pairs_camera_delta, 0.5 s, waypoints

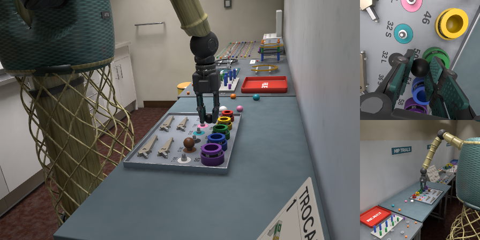R 96 -14 977, 10 93 36, 96 1 -28, 28. Base. Camera 431, -9 -93 -35

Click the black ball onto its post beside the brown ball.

position x=-54 y=+29 z=-6 rotation rx=-0.1 ry=-0.1 rz=+0.3 grip=-28 | base forward=+0 left=+0 turn_left=+0.0
